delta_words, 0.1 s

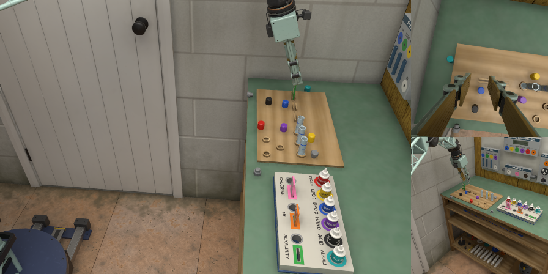R 320 681 1166, 32 95 -4, -11 -1 -99, 44. Camera 821, 0 64 77, 100 0 0

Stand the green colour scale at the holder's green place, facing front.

R right 8 down 9 away 35 tipaway 1 ccw 1 tipright 1
